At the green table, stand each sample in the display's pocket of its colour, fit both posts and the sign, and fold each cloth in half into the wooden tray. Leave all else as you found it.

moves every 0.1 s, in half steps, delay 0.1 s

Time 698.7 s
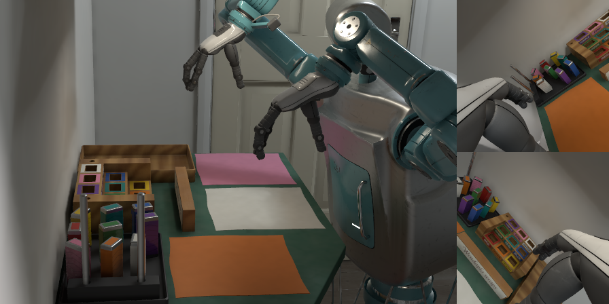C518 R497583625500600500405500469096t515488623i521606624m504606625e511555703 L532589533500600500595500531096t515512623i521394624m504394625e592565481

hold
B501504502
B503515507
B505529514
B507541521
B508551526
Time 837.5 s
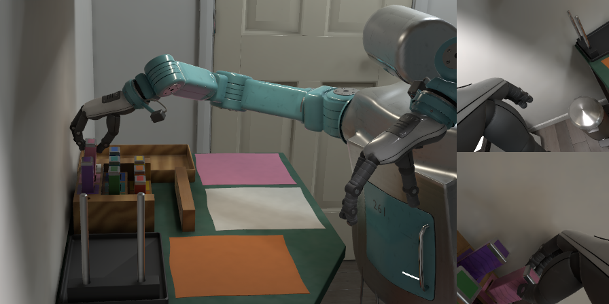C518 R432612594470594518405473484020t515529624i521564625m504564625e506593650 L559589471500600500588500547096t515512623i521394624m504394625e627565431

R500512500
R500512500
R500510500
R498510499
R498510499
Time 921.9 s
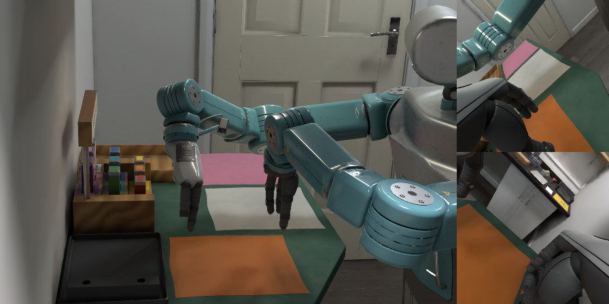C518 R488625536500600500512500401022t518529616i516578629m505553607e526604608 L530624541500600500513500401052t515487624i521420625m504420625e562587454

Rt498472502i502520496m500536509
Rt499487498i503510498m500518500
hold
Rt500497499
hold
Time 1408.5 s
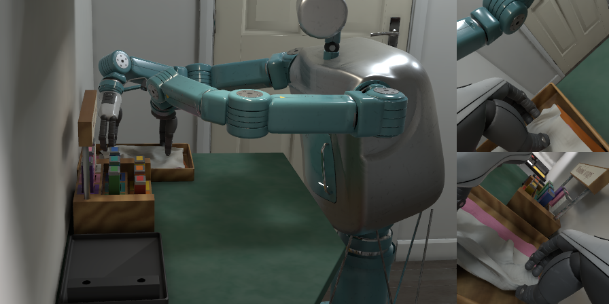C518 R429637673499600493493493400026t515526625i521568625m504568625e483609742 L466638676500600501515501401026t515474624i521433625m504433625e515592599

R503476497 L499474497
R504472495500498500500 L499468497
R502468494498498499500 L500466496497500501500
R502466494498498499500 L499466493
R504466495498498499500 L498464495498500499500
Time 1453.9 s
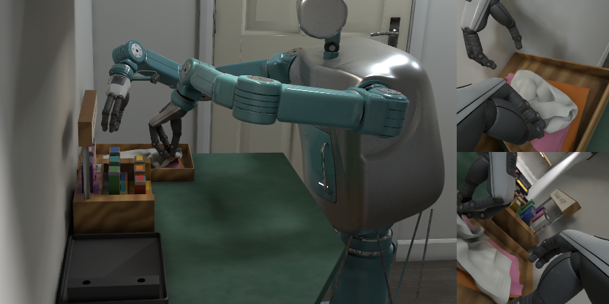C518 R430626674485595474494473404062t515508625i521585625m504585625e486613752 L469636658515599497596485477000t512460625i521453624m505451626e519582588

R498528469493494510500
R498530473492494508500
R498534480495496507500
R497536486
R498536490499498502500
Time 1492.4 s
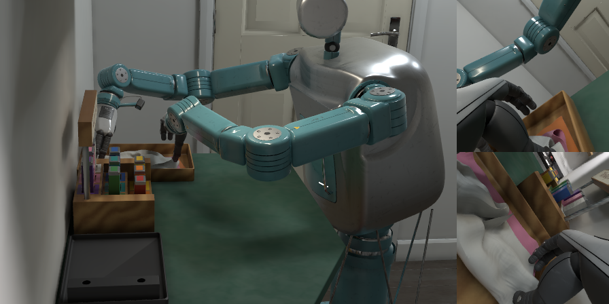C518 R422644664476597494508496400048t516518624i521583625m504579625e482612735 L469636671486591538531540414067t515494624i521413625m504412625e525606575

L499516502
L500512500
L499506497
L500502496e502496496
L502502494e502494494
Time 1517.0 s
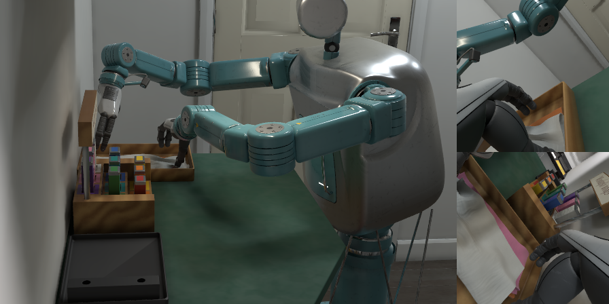C518 R425631665475597504506506400071t515504624i521589625m504589625e481605734 L470640669480592534546539420067t515494624i521413625m504412625e527603572

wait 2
Lt501500500
L500498500t501500501
L500492500
L498482499500502500500t501500501
L494474498500504500500
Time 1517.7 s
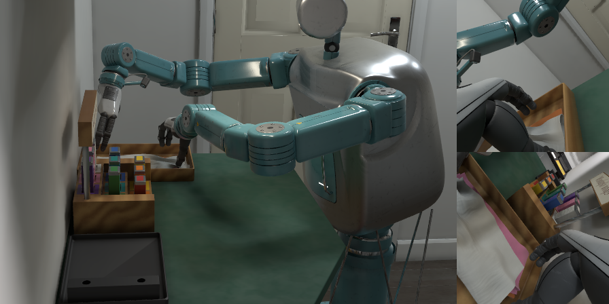C518 R425631665475597504506506400071t515504624i521589625m504589625e481605734 L470639669481592534546539420067t515494625i521413625m504412625e527602571

L488468493498504499500
L481468488496506498500t500500499
L472472484496510498500
L466480483494510498500
L466488483493508497500e487492520
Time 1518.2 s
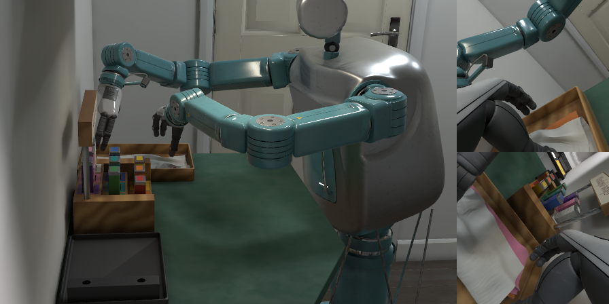C518 R426631665475597504506506400071t515504624i521589625m504589625e481605734 L465631666484593533541537417066t516494624i521413625m504412625e526599573

L470494485491506496500e486490522
L474498489493504497500e489492521
L483502493495502496500
L493502497496500498500
L496502498
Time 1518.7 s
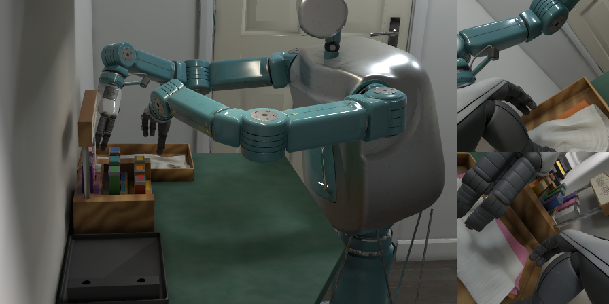C518 R426631665475597504506506400071t515504624i521589625m504589625e481605734 L459630663488595528539530413067t516494624i521413625m504412625e523597578

hold
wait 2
R502506501 L504502500
R506512501 L512506498504500502500
R508520501 L520510498506502502500
R510528502 L528514497507504503500
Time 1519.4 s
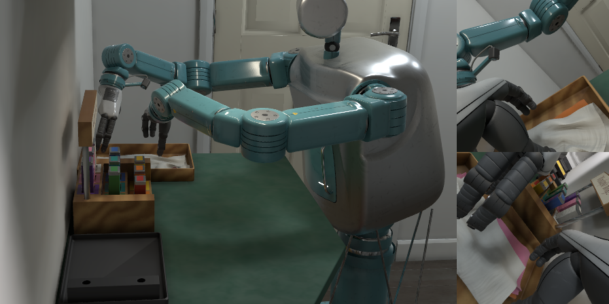C518 R426633665475597504506506400071t515504624i521589625m504589625e481606734 L460631663487595528539531413067t516494624i521413625m504412625e523598577

R511532500 L531516498509504504500
R511532500 L531518498509504504500
R508528501 L525518498507504503500
R506524502 L518518499506502501500
R502518501e501504507 L511518500
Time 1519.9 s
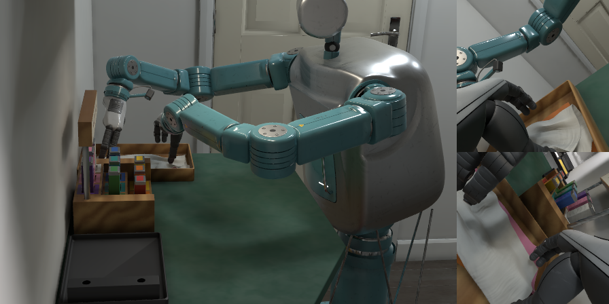C518 R429640665475597505506506400071t515504624i521589625m504589625e482611737 L467635662485592535535538414067t516494624i521413625m504412625e528604571

R500514500 L508518501
R500510500 L504514500
L504512500
R500504500 L502510501
L502508501
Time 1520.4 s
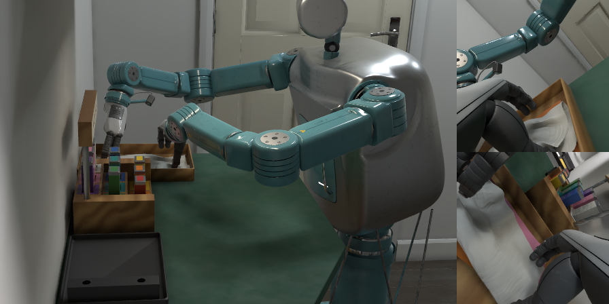C518 R429644665475597504506506400071t515504624i521589625m504589625e483612738 L469639662485592537535539415067t516494624i521413625m504412625e529607569

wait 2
Ri500500501
hold
Lt500500501
hold
R498502499 L501500503
R496502500 L503500503
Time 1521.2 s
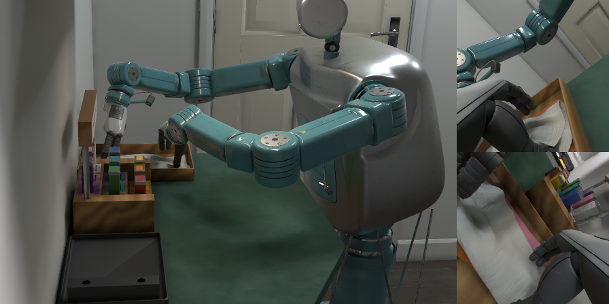C518 R429644665475597504506506400070t515504624i521589626m504589625e483612738 L469640662485592536535539415066t515494625i521413625m504412625e529607569

R494502499 L504500506
R494502499i500500499 L504500506
R494502499 L504502506
R492502499 L505502504
R492502499i499500500 L505500504
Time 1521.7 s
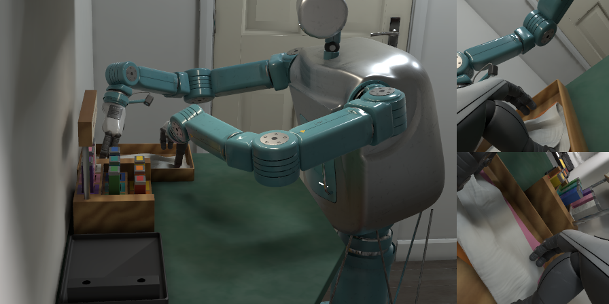C518 R428644665475597504506506400070t515504624i521589625m504589625e482611737 L470640664485592536535539415066t515494625i521413625m504412625e529607570

L503500503t500500499
L503502503
Lt501500499
Lt501500500
R497502501
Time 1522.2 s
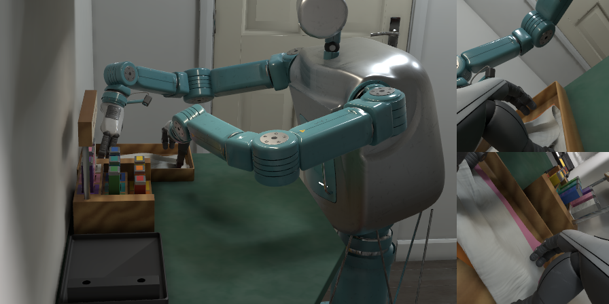C518 R427644665475597504506506400070t515504624i521589625m504589625e482611736 L471640665485592536535539415066t514494624i521413625m504412625e529607570

hold
hold
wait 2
Ri500500501 L500496500t501501500
L501492498
R498498499 L499486497
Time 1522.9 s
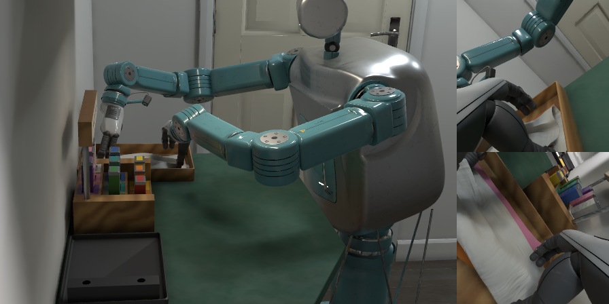C518 R427644665475597504506506400071t515504624i521590626m504589625e482611736 L471640665485592536535539415066t515493624i521413625m504412625e529607570

R498492499 L497480497e499482497
R500482500 L493474495498500499500
R500474500 L490470493496500498500
R500466500i500500499 L479470493494498498500
R501462503 L470472494493496497500
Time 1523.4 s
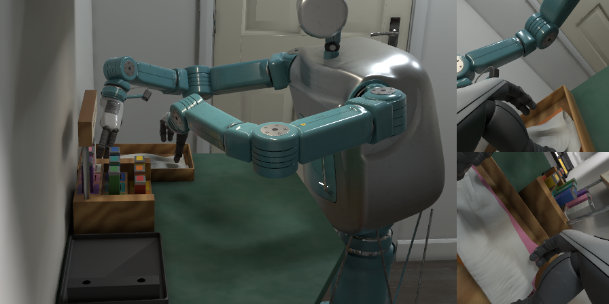C518 R427640665475597504506506400071t515504624i521590626m504589625e482609736 L470633663486593535535537414066t515494624i521413625m504412625e528602569

R499458506 L462476492491496496500
R498458510 L459482493491496496500
R498464510 L464488493493496497500
R499470508 L472490494494498499500
R499480506 L481494498
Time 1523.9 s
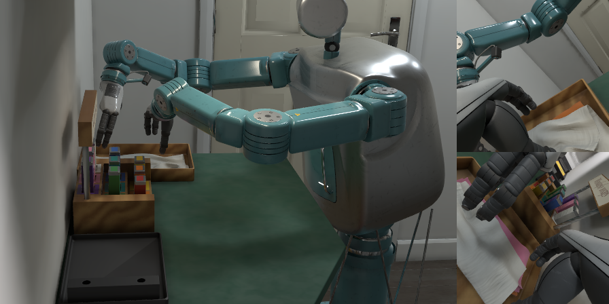C518 R426629667475597504506506400071t515504624i521589625m504589625e481604736 L460629661488595528539530413066t515494624i521413625m504412625e524597575

R499486506 L487496499
hold
hold
hold
Lt500493500i500507500m500506500
L504500502499500497500t500488500i500513500m500511500
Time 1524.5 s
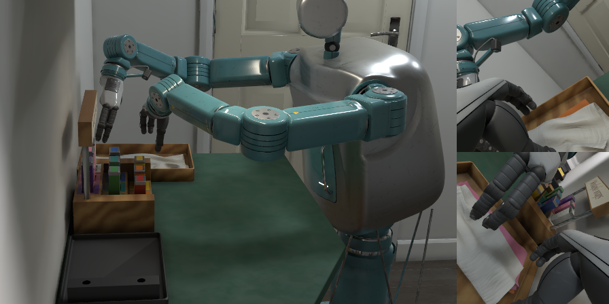C518 R426627668475597504506506400071t515504624i521589625m504589625e481603736 L458628661488596527539529413066t515494624i521413625m504412625e523597577

L510500502497500497500t500487500i500513500m500512500
L513502506495502496500t500489500i500512500m500512500
L517502507493502495500t500491500i500504500m500510500
L520504509492500494500t499498500i500504500m500505500e500480500
L523506508492500494500t499498500m500503500e497478503
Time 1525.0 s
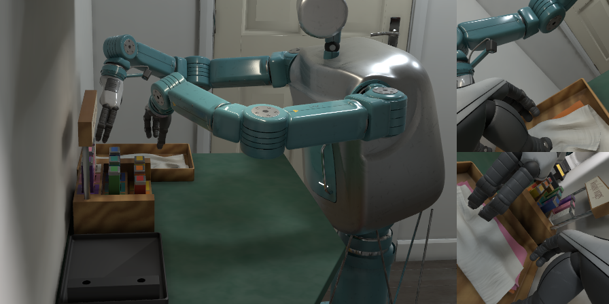C518 R426627668475597504506506400071t515504624i521589625m504589625e481603736 L461628662491597524539525412035t516478624i521429625m504428625e523595578

L525508508491502492500t500501500i500499500m500501500
L527512509491502492500t501494499i500503500m500503500
L524514510490502493500t500499500i500501500m500501500
L524518510491502492500t500494499i500503499m500502499
L525522508491500492500t501486497i499508498m500504498
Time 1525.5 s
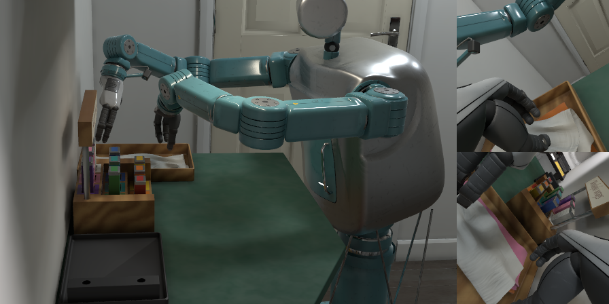C518 R426627668475597504506506400071t515504624i521589625m504589625e481603736 L467631664497599515540515409028t516475624i521432625m504432625e522591579

L523522508492500494500t500499500i500500501m499500500
L522522509492502494500t500495499i500503500m500501500
L518520508493502495500t499508502i500496501m500497501
L515518506495500496500
L512514503495500496500
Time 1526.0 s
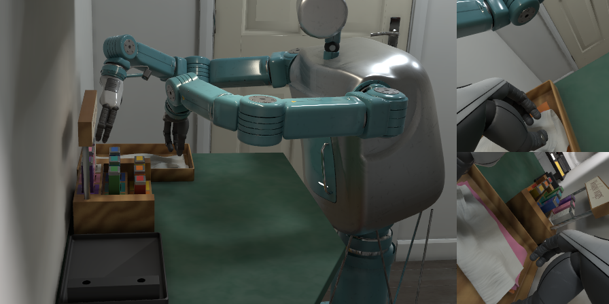C518 R426627668475597504506506400071t515504624i521589625m504589625e481603736 L473637666503600507540505408019t515469623i521435625m504434625e521591581

L507510503
hold
hold
L500500500
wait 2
L501504498
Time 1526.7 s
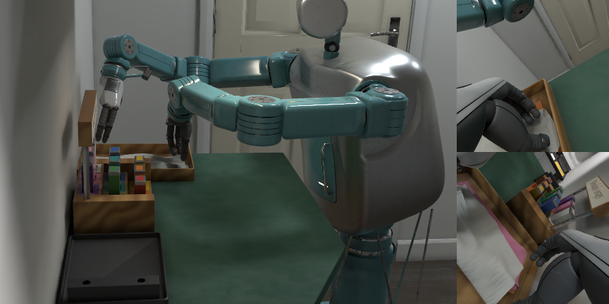C518 R426627668475597504506506400071t515504624i521589625m504589625e481603736 L475639666505600505540503408027t515474624i521432625m504432625e521591581

L501510498
L501512498
L500512500
L500510500
L500510500
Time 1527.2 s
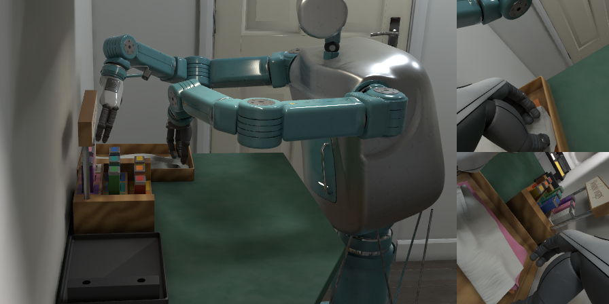C518 R426627668475597504506506400071t515504624i521589625m504589625e481603736 L475641666505600505540503408027t515474624i521432625m504432625e521592581

L500510500
L500508500
L500506500
L500504500
L500504500
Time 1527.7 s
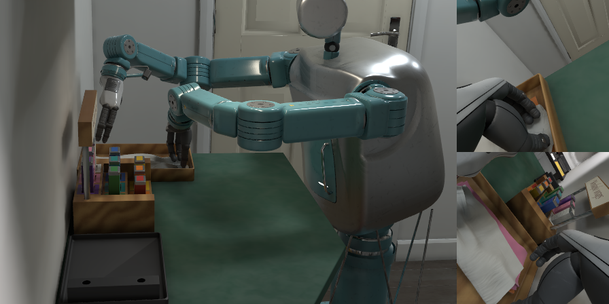C518 R426627668475597504506506400071t515504624i521589625m504589625e481603736 L475643666505600505540503408027t515474624i521432625m504432625e521593581

L500504500
L500504500
hold
L500502500
L500504500
Le500494500
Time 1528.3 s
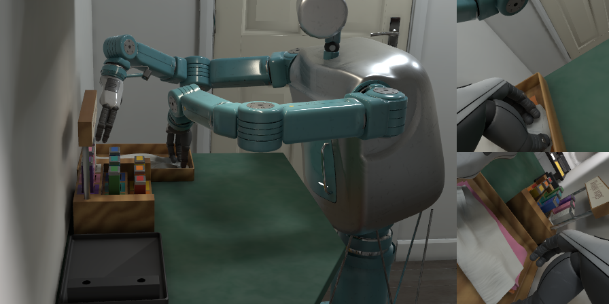C518 R426627668475597504506506400071t515504624i521589625m504589625e481603736 L475644666505600505540503408027t515474624i521432625m504432625e521594581

hold
L500504500
Lm500499501
hold
L500500500t501501500
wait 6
L500504500494500499500
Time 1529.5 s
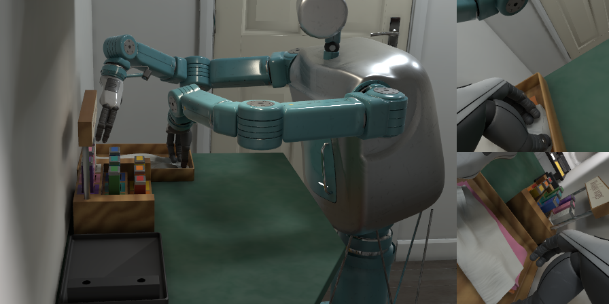C518 R426627668475597504506506400071t515504624i521589625m504589625e481603736 L475644666505600505540503408028t515475624i521432625m504432625e521593581

L500504500489500500500
hold
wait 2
Lt499500500
L500506500498502499500t499506500i500493500m500492500
L501506503498504499500t500509500i500490500m500488500
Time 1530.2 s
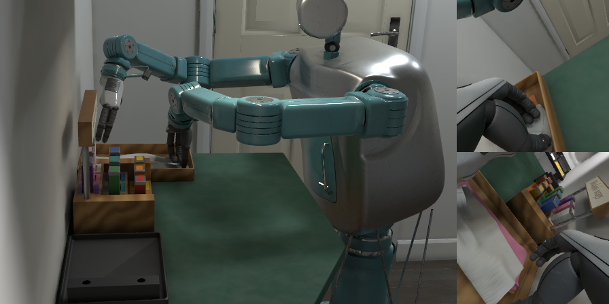C518 R426627668475597504506506400071t515504624i521589625m504589625e481603736 L475644666505600501540499408028t516475624i521432625m504432625e520591583

L499504506501506498500t500508500m500486500
L499504508501506498500i500493500m500488501
L499504508500506500500
L499504506498506499500
L499504506498506499500i501499501m500496502
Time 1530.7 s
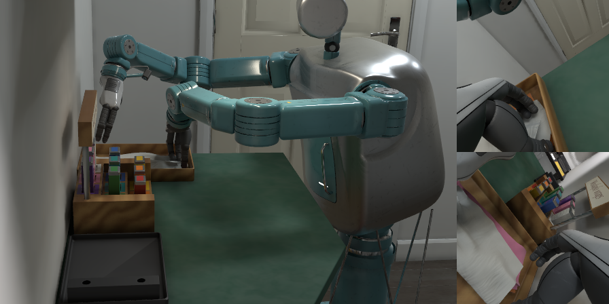C518 R426627668475597504506506400071t515504624i521589625m504589625e481603736 L475644667505600501535499407048t515484624i521421625m504420624e519592584

Li501500501m500497502
Lt500497500i501500500m500496501
Lt500492499i500504499m499500500
L501506503t501487498i499507499m500503499
Lt501485498i499509499m500504500
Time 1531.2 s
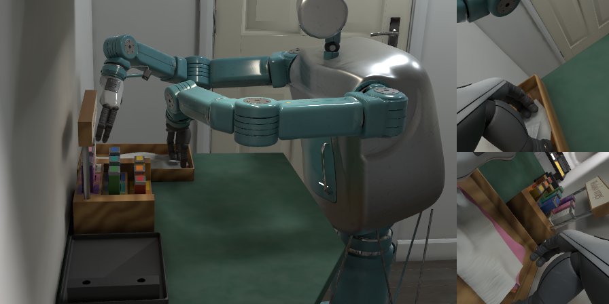C518 R426627668475597504506506400071t515504624i521589625m504589625e481603736 L475644668505600501533499406046t515481624i522421625m504419625e519593585

Lt501492499i500506500
Lt500498500m500503501
Lt499502501
Lt499503501
Li500499500m500502500
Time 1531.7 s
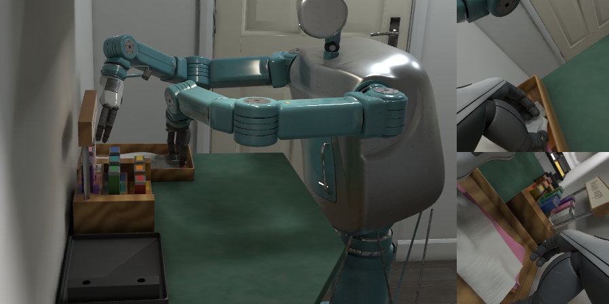C518 R426627668475597504506506400071t515504624i521589625m504589625e481603736 L475644668505600501533499406029t516470623i521429625m504424625e519593586

hold
Lt500502500
Lm500501501
Lt500502501
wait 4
L500500500
L500494500
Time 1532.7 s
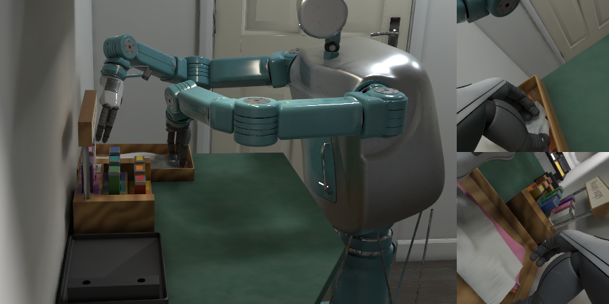C518 R426627668475597504506506400071t515504624i521589625m504589625e481603736 L475644668505600501533499406032t515474624i521428625m504425625e519593586

L500486500
L500482500502500501500m500501500
L499486502
Lt500506500i500499501m500501500
Lt500510500i500494501m500497500
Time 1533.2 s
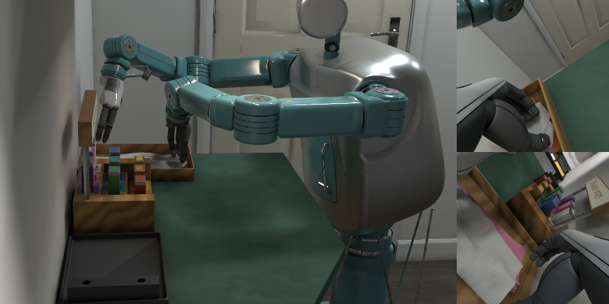C518 R426627668475597504506506400071t515504624i521589625m504589625e481603736 L475641669505600501533499406032t515474625i521428625m504426625e519592586

hold
hold
hold
L500498500504498500500t500495500i500504500m500503500
L501496503508496501500t500493500i500506500m500505500
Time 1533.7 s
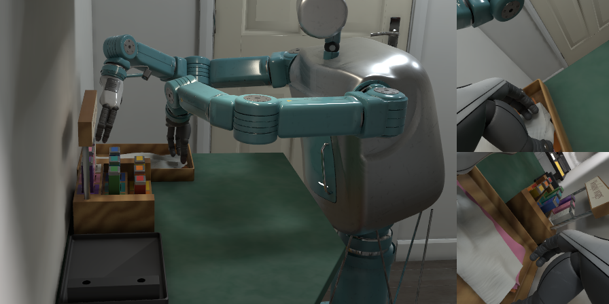C518 R426627668475597504506506400071t515504624i521589625m504589625e481603736 L475641669505600501533500406046t515483624i521423626m504423625e519592586

L500498504508496501500i500506500m500505500
L500500504504496500500t500495500i500506500m500505500
L498502504503496499500t500497499i500504499m500501499
L498502504503496499500t501489498i500508498m500504499
Lt500499500i500502500m500501500
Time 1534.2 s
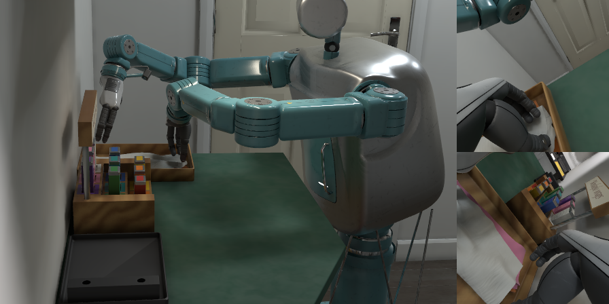C518 R426627668475597504506506400071t515504624i521589625m504589625e481603736 L475641670505600507537504407029t515475624i521432625m504429625e519593584

L501500503502498501500t500492499i500506499m500504500
Lt499504501i500497501m500501501
hold
hold
L502502496502500501500
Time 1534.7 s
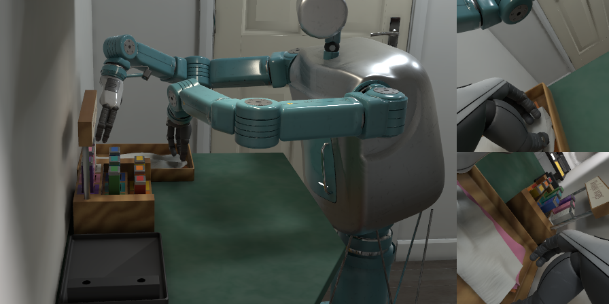C518 R426627668475597504506506400071t515504624i521589625m504589625e481603736 L475641670505600508538506408026t515473624i521433625m504432626e520593584

L502506494
L502510496
L503512499
L502512501
L500510500
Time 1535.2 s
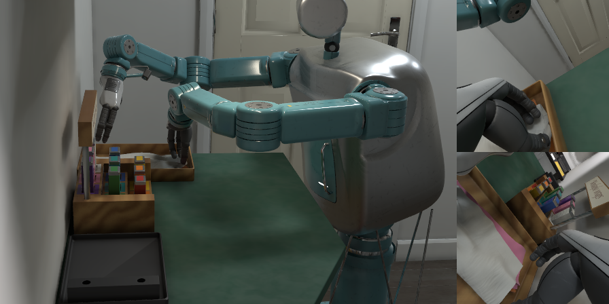C518 R426627668475597504506506400071t515504624i521589625m504589625e481603736 L475643670504600509538506408027t515474624i521432626m504432626e520594583

L500508500
L500506500
L500504500
L500506500
Lt501501500
Lm500500499
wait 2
Lt501502500
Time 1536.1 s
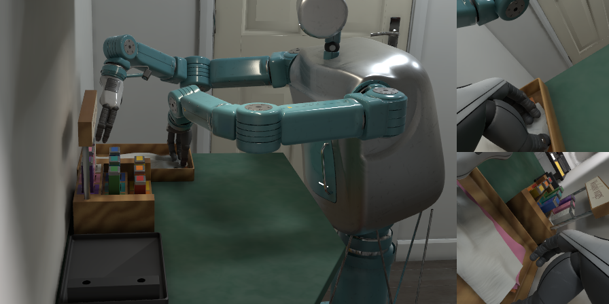C518 R426627668475597504506506400071t515504624i521589625m504589625e481603736 L475644670504600509538506408027t515474624i521432626m504432625e520595583

hold
Lm500500501
L499504502496500498500t501502501
L499504502491500496500
hold
Lm500499500
hold
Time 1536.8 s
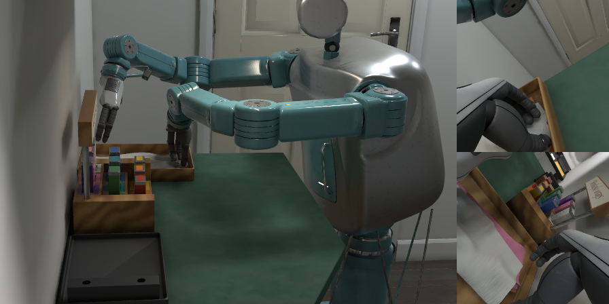C518 R426627668475597504506506400071t515504624i521589625m504589625e481603736 L475644670506600505538502407028t516475625i521432626m504432625e519594585

hold
L502506496498502499500t500503500i500497500m500496500
L501506494498506499500t500510500i500492500m500489500e500498500
L501506494t500514500i500490500m500486500
L501504494500506500500t499514500i500492500m500487501
L499504491500506500500t499511500i500494500m499490501
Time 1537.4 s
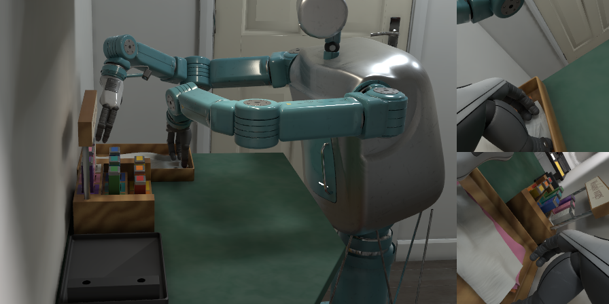C518 R426627668475597504506506400071t515504624i521589625m504589625e481603736 L475644669506600504535502406045t516483624i521424626m504422624e519594585

L499504491499506497500i500498500
L501504494499506497500t500498500
L500504496t500490499i500505499m500501500
Lt501480498i500510499m500506500
Lt500497500i499500500m500504500
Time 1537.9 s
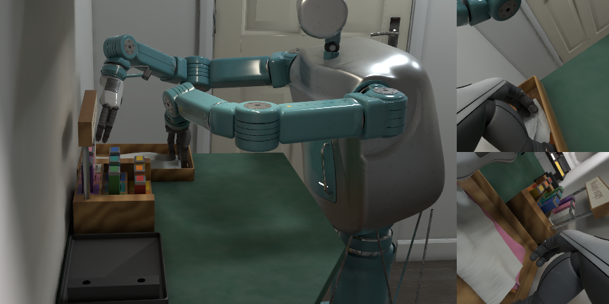C518 R426627668475597504506506400071t515504624i521589625m504589625e481603736 L475644668506600504531502405050t515485624i521423625m504417625e519595584

Lt500498500i500502500m500502500
Lt500493499i500506499m500504500
Lt501489498i500510499m500505500
Lt500494499i500505499m500504500
Lt500499500i500502500m500503500
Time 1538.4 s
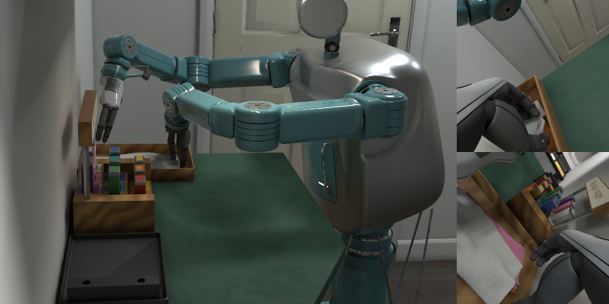C518 R426627668475597504506506400071t515504624i521589625m504589625e481603736 L475644668506600504531502405029t516472623i521433624m504422625e519595584

Lt500502501i500499500
Lt500503501i500499501
Lt500503501
hold
Lt500502501m500501501
L501498498i500499500
L501492498
L498484499
L498476499m500501500
